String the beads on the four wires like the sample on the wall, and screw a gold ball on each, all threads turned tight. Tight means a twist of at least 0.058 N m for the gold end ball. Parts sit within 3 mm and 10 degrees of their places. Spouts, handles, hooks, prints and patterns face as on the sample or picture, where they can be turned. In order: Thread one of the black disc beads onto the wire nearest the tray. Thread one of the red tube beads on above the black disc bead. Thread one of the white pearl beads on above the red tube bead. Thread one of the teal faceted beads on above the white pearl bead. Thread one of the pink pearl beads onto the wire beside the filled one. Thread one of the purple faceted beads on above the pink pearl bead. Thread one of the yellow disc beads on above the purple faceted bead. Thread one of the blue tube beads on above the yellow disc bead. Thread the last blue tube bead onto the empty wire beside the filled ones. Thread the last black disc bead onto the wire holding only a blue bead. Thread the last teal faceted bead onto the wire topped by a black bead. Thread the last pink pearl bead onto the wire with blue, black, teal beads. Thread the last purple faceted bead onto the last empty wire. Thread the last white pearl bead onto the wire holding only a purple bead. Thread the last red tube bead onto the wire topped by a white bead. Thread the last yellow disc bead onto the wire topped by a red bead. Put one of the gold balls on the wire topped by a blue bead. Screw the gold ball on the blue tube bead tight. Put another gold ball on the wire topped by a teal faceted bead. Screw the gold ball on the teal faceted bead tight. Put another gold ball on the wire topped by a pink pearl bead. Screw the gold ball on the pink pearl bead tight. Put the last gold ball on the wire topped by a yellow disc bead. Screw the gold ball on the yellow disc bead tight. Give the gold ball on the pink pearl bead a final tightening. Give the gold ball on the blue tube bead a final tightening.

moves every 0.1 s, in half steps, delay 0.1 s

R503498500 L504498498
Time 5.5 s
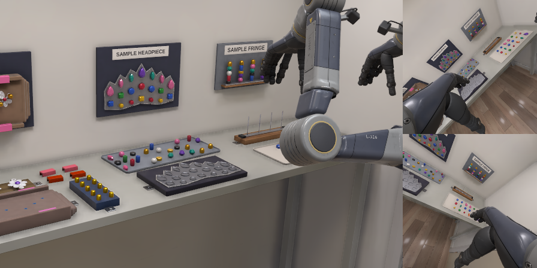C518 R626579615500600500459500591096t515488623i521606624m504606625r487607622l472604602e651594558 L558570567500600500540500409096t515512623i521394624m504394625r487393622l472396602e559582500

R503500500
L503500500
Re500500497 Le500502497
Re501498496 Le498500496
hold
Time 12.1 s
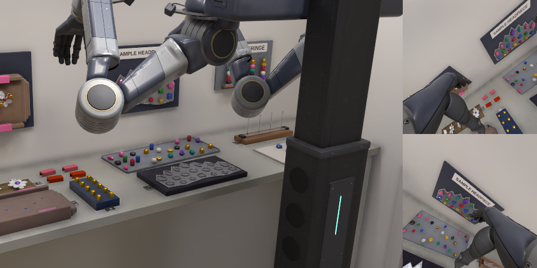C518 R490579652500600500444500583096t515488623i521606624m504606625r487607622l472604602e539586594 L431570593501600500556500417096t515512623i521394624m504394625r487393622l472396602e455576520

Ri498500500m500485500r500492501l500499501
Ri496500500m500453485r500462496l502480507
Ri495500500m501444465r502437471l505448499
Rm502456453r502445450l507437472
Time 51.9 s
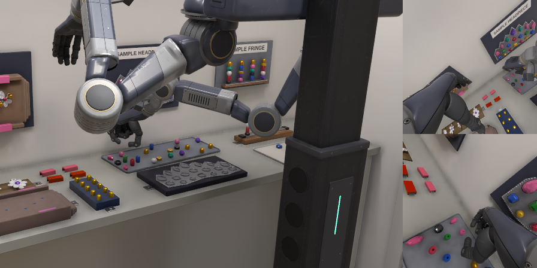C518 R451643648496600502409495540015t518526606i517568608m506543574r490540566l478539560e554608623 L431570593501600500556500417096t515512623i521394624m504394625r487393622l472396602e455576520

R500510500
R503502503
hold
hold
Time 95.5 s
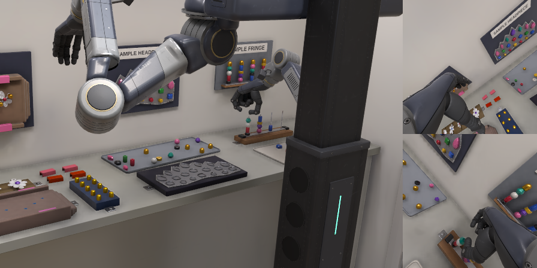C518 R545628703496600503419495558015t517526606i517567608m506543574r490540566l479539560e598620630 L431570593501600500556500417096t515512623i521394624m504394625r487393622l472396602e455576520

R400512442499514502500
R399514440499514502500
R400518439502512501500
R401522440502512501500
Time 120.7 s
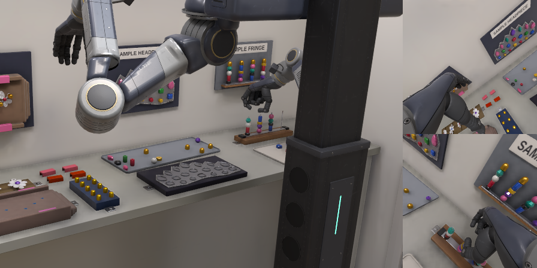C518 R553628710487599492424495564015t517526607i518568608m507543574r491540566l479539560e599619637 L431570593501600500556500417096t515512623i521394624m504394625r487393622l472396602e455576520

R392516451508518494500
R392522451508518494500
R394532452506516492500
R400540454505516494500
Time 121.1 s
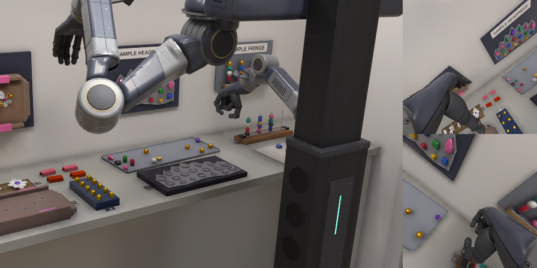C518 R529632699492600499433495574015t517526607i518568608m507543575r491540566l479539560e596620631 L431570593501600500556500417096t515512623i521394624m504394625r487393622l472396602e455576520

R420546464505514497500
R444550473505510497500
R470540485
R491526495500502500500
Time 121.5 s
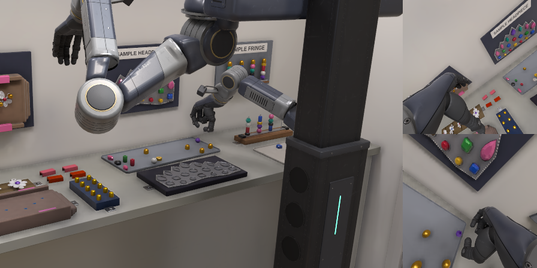C518 R510642691497600504440495580015t517526607i518568608m507543575r491540566l479539560e593620634 L431570593501600500556500417096t515512623i521394624m504394625r487393622l472396602e455576520

R501512498
hold
R503500500
hold
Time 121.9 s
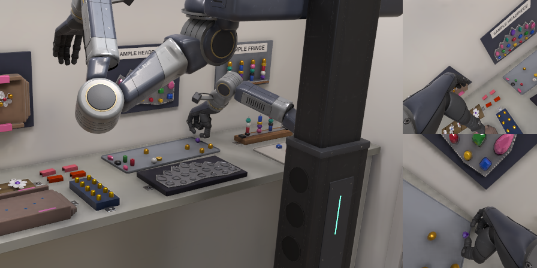C518 R509646690497600504441495581015t517526607i518568608m507543575r491540566l479539560e593620634 L431570593501600500556500417096t515512623i521394624m504394625r487393622l472396602e455576520

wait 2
R504508501
R504520501
R504524501502502501500
R503522500t500505500i500496500
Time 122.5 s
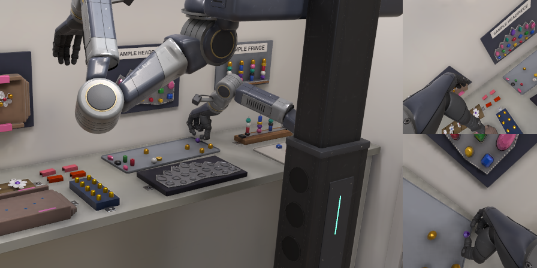C518 R509648690497600504441495581015t517526607i518568608m507543575r491540566l479539560e593620633 L431570593501600500556500417096t515512623i521394624m504394625r487393622l472396602e455576520

R503516500i500495500
R500508500i500495500
Ri501495500
Rt501501500i501495500
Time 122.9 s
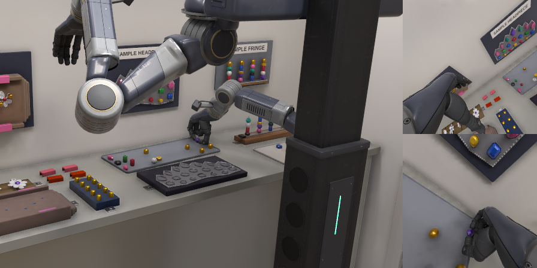C518 R509652691497600505442494581008t517530607i518564608m507543575r491540566l479539560e594620632 L431570593501600500556500417096t515512623i521394624m504394625r487393622l472396602e455576520

Rt501502500i501495500
Rt501499499i500499499
Rt500501498i500498498m500500498r499500499l500500499
Rt500503498i500497498m500500497r499500497l501500497
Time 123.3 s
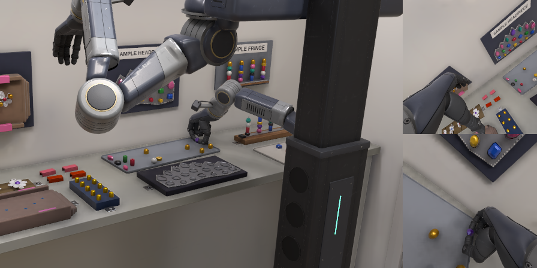C518 R509652691497600505442494581006t518530607i518560608m507543575r491540566l479539560e594620632 L431570593501600500556500417096t515512623i521394624m504394625r487393622l472396602e455576520

R503496500t500504499
R506480500i501496499m500500497r500500497
R512460505500498500500m500500497r500500497l501500497
R535440517500494500500m500500497
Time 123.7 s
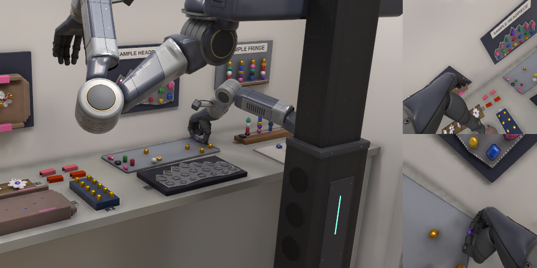C518 R509650691497600505442495581005t518532606i518560608m507543571r490540563l479539557e594620632 L431570593501600500556500417096t515512623i521394624m504394625r487393622l472396602e455576520

R563430527500492500500m500500497r500500497
R584436537499490502500m500500497l500501498
R596448545499488502500
R603460548500486500500m500500497r500501498
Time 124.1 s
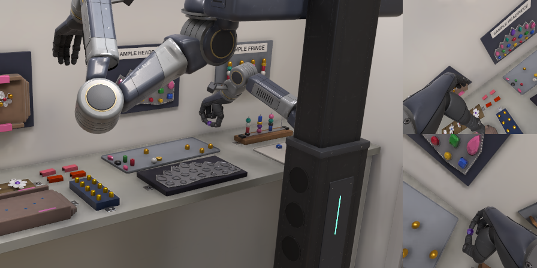C518 R521636697496600504437494578005t518532606i519560608m507543568r490540560l479539554e595620631 L431570593501600500556500417096t515512623i521394624m504394625r487393622l472396602e455576520

R605468547501486498500e514498509
R606474548500486500500m500501498r500501499l500501499
R608478549500484500500
R608482549500484500500
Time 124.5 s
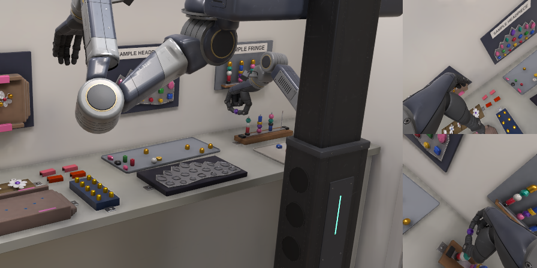C518 R544629707496600504429494571005t518532606i519560608m507544565r490541558l479540553e598620632 L431570593501600500556500417096t515512623i521394624m504394625r487393622l472396602e455576520

R608484549498486499500r500502499
R608488549500486497500
R603492548501486498500
R587498540500488500500
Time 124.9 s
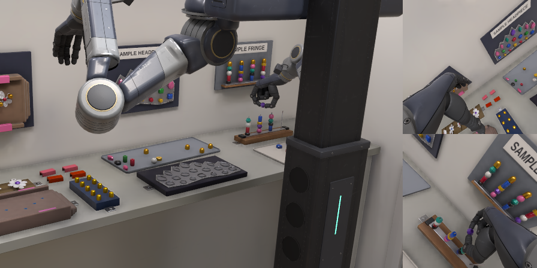C518 R567625719496600503422495562005t518532606i519560608m507544564r490542557l479541552e601618641 L431570593501600500556500417096t515512623i521394624m504394625r487393622l472396602e455576520

R569502530500492500500
R544506519500496500500
R523506509501498498500
R509504502
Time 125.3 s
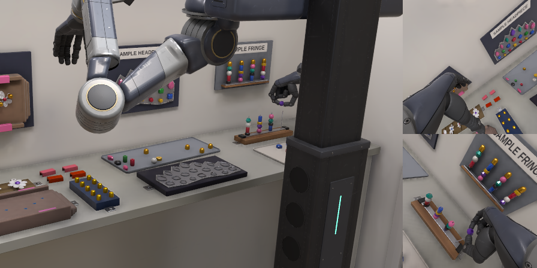C518 R583626726495600503418494557005t518532606i519560608m507544564r490543557l479541552e605616648 L431570593501600500556500417096t515512623i521394624m504394625r487393622l472396602e455576520

hold
R501500498500500500500
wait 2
R501508498
R501518498
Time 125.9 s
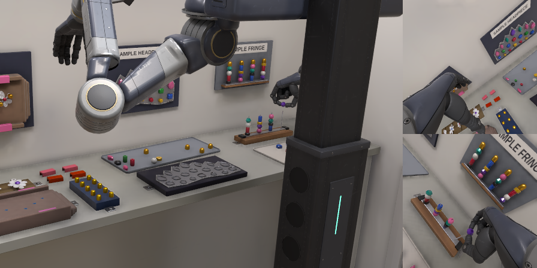C518 R584627727496600503417495556005t518532606i519560608m507544564r490543557l479541552e606616648 L431570593501600500556500417096t515512623i521394624m504394625r487393622l472396602e455576520

R501522498
R501524498
R503530500
R503536500
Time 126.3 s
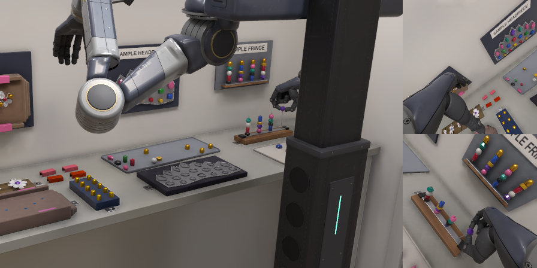C518 R584631726496600503417495556005t518532606i519560608m507544564r490543557l479541552e605616646 L431570593501600500556500417096t515512623i521394624m504394625r487393622l472396602e455576520

R501550498
R501560498
R501548498
R501530498
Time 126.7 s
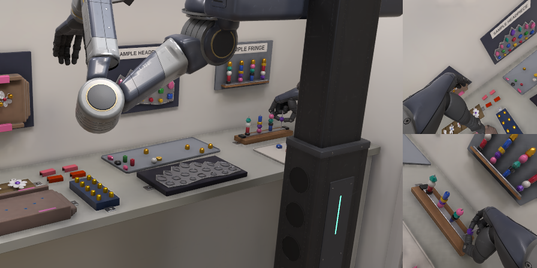C518 R584642727496600503417495556005t518532606i519560608m507544564r490543557l479541552e604618642 L431570593501600500556500417096t515512623i521394624m504394625r487393622l472396602e455576520

R501516498t500501500i500499500
Rt500499500i500501500
R501502498t500497500i500502500
R501500498t500496500i500503499
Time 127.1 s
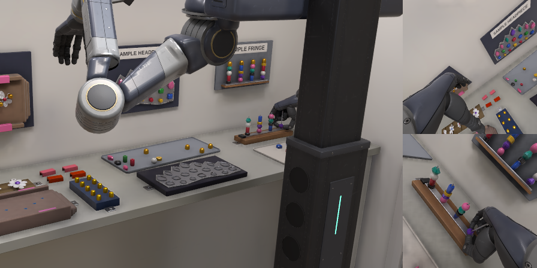C518 R584647727496600503417495556006t518532607i518561609m507544564r490543557l479541552e603618640 L431570593501600500556500417096t515512623i521394624m504394625r487393622l472396602e455576520

Rt500495500i500504500
Ri499506500m500499504r500500503l500498502
Ri499504500m500499507r500500504l501497503
R501496498m500499507r500498506l500499505
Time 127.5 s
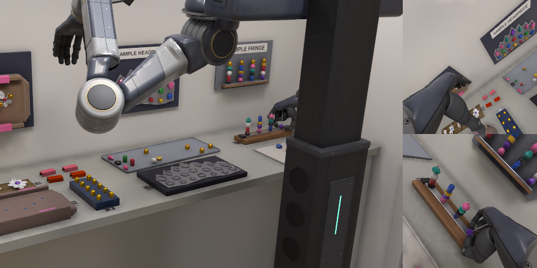C518 R584647727496600503417495556013t518527607i518565608m507544565r490543558l478541553e603618640 L431570593501600500556500417096t515512623i521394624m504394625r487393622l472396602e455576520

R501478498m500500506r499499504l500500504
R501456498
R501432498r500500502l500500502
R498422496499498502500
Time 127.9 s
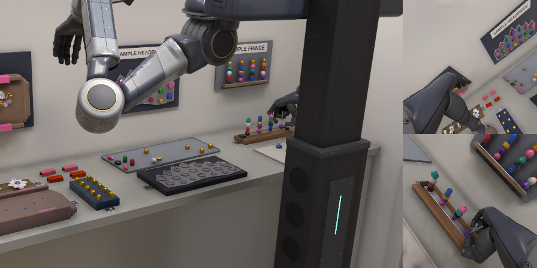C518 R584642726496600503417495556014t518526607i517568608m507543573r490541563l478539558e603618641 L431570593501600500556500417096t515512623i521394624m504394625r487393622l472396602e455576520

R477440481499494502500m500500501l501500502
R453466460500490500500r500499501
R428484439500484500500r500499501
R412492428500480500500
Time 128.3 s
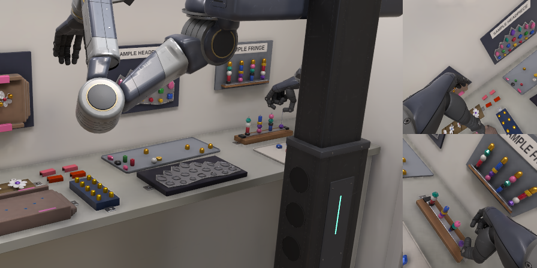C518 R578629722495600503415494553014t518526607i517568608m507543574r490541565l479539560e603617643 L431570593501600500556500417096t515512623i521394624m504394625r487393622l472396602e455576520

R406498423499480502500
R407502421499480502500
R407504421500480500500
R406504423500480500500
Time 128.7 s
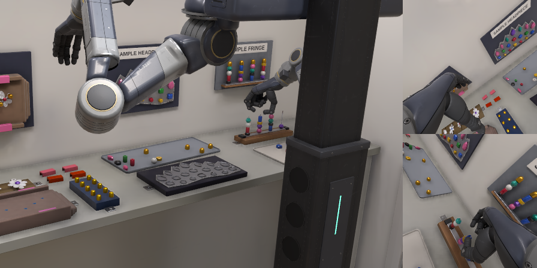C518 R558629705495600502408495539014t518526607i517568608m507543574r490540566l479539560e599620634 L431570593501600500556500417096t515512623i521394624m504394625r487393622l472396602e455576520

R407504424499480502500
R407506424499480502500
R408508422499480502500
R408510422500482500500
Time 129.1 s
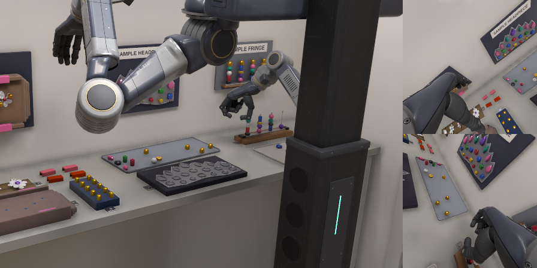C518 R536630688495600501403495524014t518526607i517568608m507543574r490540566l479539560e598621628 L431570593501600500556500417096t515512623i521394624m504394625r487393622l472396602e455576520

R407510424502482501500
R407510424500480503500e496498523
R408512422499480502500
R410514424499480502500
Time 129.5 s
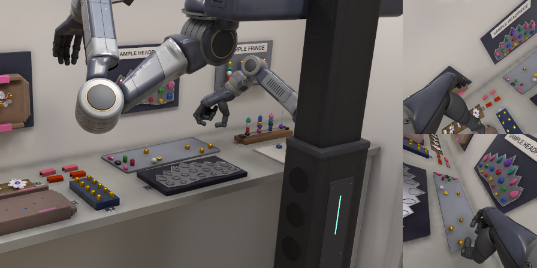C518 R515632670495600501401495510014t518526607i517568608m507543574r490540566l479539560e597621630 L431570593501600500556500417096t515512623i521394624m504394625r487393622l472396602e455576520

R407514424500480503500
R409516425502480501500
R409522425500482500500
R412524428499482502500
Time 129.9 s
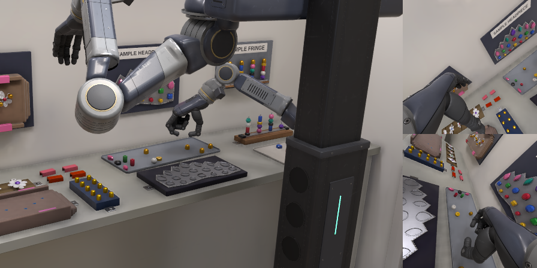C518 R494636653495600500400495494014t518526607i517568608m507543574r490540566l479539560e590618640 L431570593501600500556500417096t515512623i521394624m504394625r487393622l472396602e455576520

R425526440500484503500
R444528455500488503500
R468524473
R488516490499498502500
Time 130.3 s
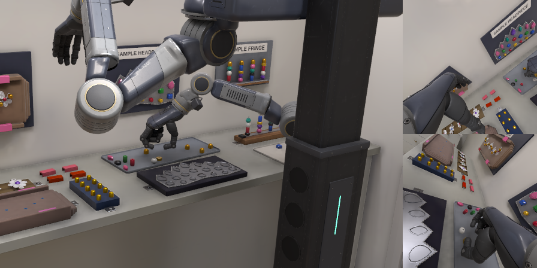C518 R477642639495600500402495482014t518526607i517568608m507543574r490540566l479539560e579615646 L431570593501600500556500417096t515512623i521394624m504394625r487393622l472396602e455576520

R498508499
hold
hold
hold
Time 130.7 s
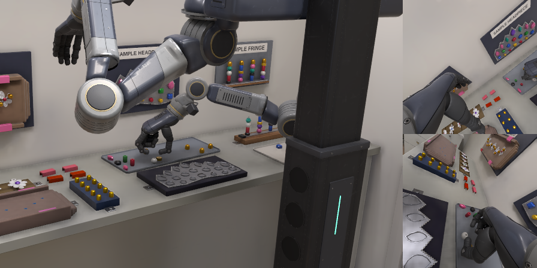C518 R475644637495600499402495481014t518526607i517568608m507543574r490540566l479539560e578614646 L431570593501600500556500417096t515512623i521394624m504394625r487393622l472396602e455576520

hold
R502510501
R502520501
R502524501
R502522501t500505500i500495500
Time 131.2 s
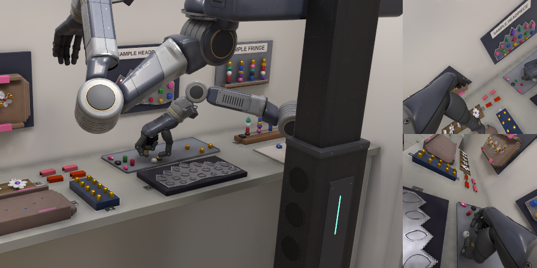C518 R475647638495600499402495481014t518526607i517568608m507543574r490540566l479539560e578615646 L431570593501600500556500417096t515512623i521394624m504394625r487393622l472396602e455576520

R503516500
R503508500i501495500
Rt500502500i501495500
R503500500i501495500
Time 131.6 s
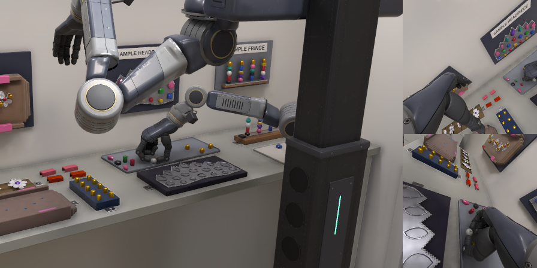C518 R475651638495600499402495481007t518531607i518563608m507543574r490540566l479539560e579615645 L431570593501600500556500417096t515512623i521394624m504394625r487393622l472396602e455576520

Rt500502500i501495500
Rt500499499i500499499
Rt500502498i500497498m500500497r500500498l500500498
Rr500500497
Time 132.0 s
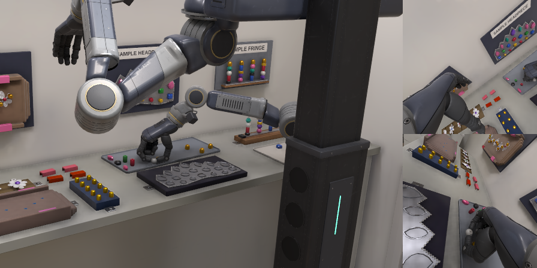C518 R475651638495600499402495481006t517530607i519560608m507543574r490540566l479539560e579615645 L431570593501600500556500417096t515512623i521394624m504394625r487393622l472396602e455576520

R503496500t501505498i501496498m500500497l501500497
R504480501m500500497r500500497l501500497
R512462508m500500497r500500497
R536446528500506503500t500503499i500495498m500500497l500500498
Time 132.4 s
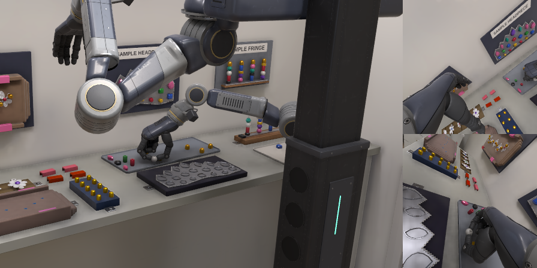C518 R475648638495600499402495481004t518532606i519559608m507543570r490540562l479539556e579615645 L431570593501600500556500417096t515512623i521394624m504394625r487393622l472396602e455576520

R562440547502510501500m500500497r500500497l500500498
R582448561500512500500
R590460571498514499500m500500497r500501498l500501498
R591468572498514499500
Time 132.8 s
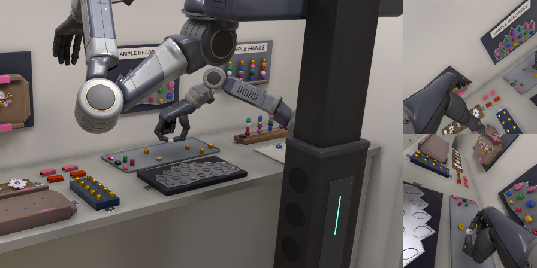C518 R489636650494600499401494489004t518532607i518559608m507543567r490540559l479539554e586617643 L431570593501600500556500417096t515512623i521394624m504394625r487393622l472396602e455576520

R593472573501514498500
R594476574501514498500m500501499r499501499l500501499
R595480573498514499500
R597484574498516499500
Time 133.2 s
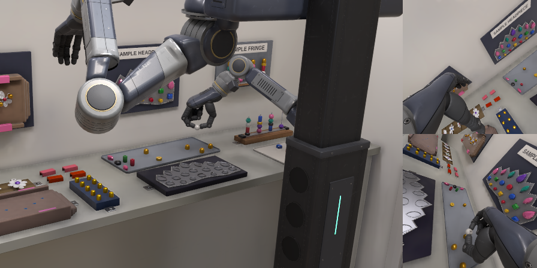C518 R509631666494600500400494500004t518532607i518559608m507544565r490541558l478540553e595620635 L431570593501600500556500417096t515512623i521394624m504394625r487393622l472396602e455576520

R596484576501516498500
R596486576501514498500
R596488576498514499500e514496512
R596488576498516499500e514496520
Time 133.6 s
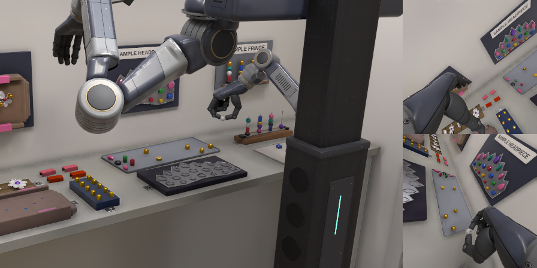C518 R530627683494600501401494511005t518532607i518559608m507544564r490542557l478541552e597620632 L431570593501600500556500417096t515512623i521394624m504394625r487393622l472396602e455576520

R596490576500516500500
R594492574500514500500
R595492573501514498500
R595492573501514498500
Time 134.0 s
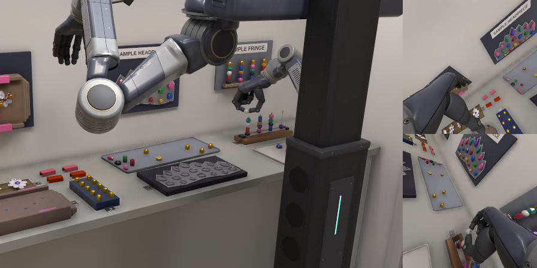C518 R551625700494600501403494523005t518532607i518559608m507544564r490542557l478541552e600619637 L431570593501600500556500417096t515512623i521394624m504394625r487393622l472396602e455576520

R594494574500516500500
R594498574500516500500
R591500572501514498500
R579500562501512498500
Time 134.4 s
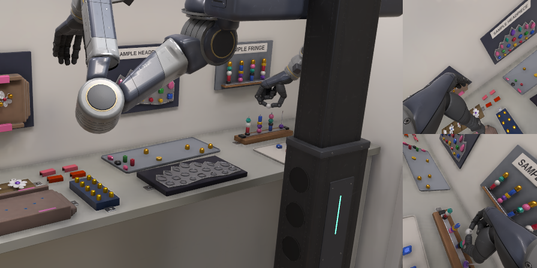C518 R571624717494600502406494534005t518532607i518559608m507544564r490542557l478541552e604616646 L431570593501600500556500417096t515512623i521394624m504394625r487393622l472396602e455576520

R562502547500510500500
R539506528500506500500
R521506512501504498500
R509502505
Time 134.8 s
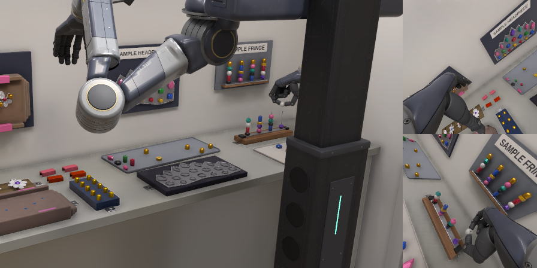C518 R583626726494600502408494540005t518532607i518559608m507544564r490542557l478541552e608613652 L431570593501600500556500417096t515512623i521394624m504394625r487393622l472396602e455576520

hold
hold
hold
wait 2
R501510498
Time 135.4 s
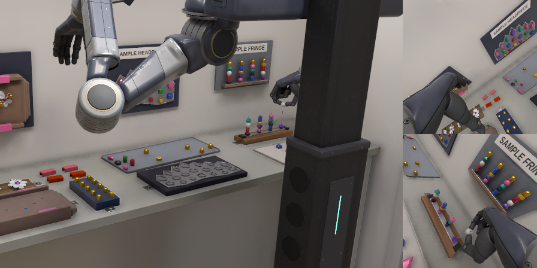C518 R583626727495600502409494540005t518532607i518559608m507544564r490542557l478541552e608613652 L431570593501600500556500417096t515512623i521394624m504394625r487393622l472396602e455576520

R501522498
R501526498
R503526500
R503538500
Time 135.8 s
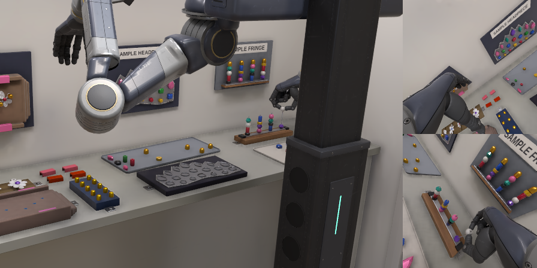C518 R583630727495600502409494540005t518532607i518559608m507544564r490542557l478541552e608614651 L431570593501600500556500417096t515512623i521394624m504394625r487393622l472396602e455576520

R500550500
R501546498
R501534498500500500500t500502499i501497499r500501500
R501520498t500501500i500499500r500501500
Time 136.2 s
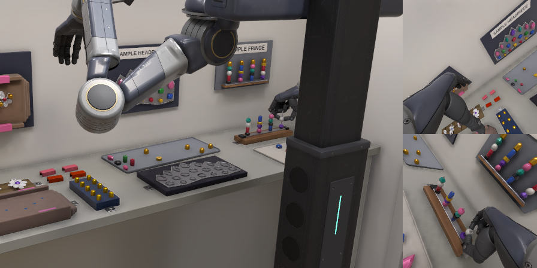C518 R583640727495600502409494540004t518532607i518559608m507544564r490542557l478541552e606615647 L431570593501600500556500417096t515512623i521394624m504394625r487393622l472396602e455576520

Rt500499500i500501500r500499500
R501500498t500497500i499502499r500499500
Rt500496500i500503499
Rt500495500i500504500
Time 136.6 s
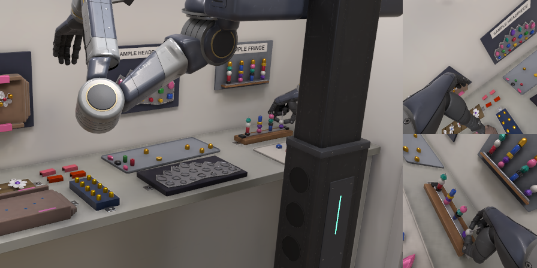C518 R583642727495600502409494540007t518530607i518561608m507544564r490541558l478541552e606616647 L431570593501600500556500417096t515512623i521394624m504394625r487393622l472396602e455576520

Ri499507500m500499504r500500502l500499503
Ri499505500m500500506l500499504
Rm500500506r500499506l500499503
Rt500502500i500499500m499500506
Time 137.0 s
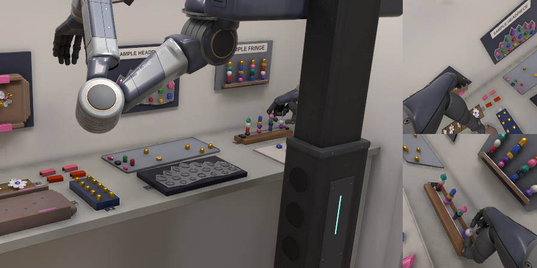C518 R583642727495600502409494540014t518526607i517567608m507544569r490541560l478540555e606616647 L431570593501600500556500417096t515512623i521394624m504394625r487393622l472396602e455576520

Rr500500504l501500502
Rr500500502
R501496498m500500501r500500502
R501486498m500500501r500500502l500500502
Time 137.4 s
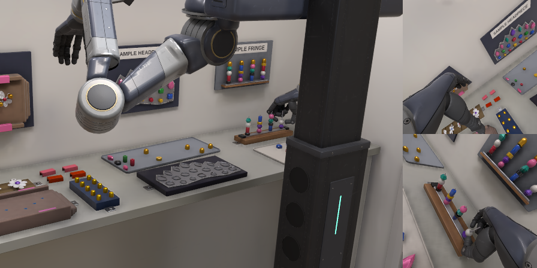C518 R583642727495600502409494540012t518528607i517566608m506543573r490540564l479540557e606616647 L431570593501600500556500417096t515512623i521394624m504394625r487393622l472396602e455576520

R501470498
R498456496
R492446494500498500500
R473452480500494500500e505496507
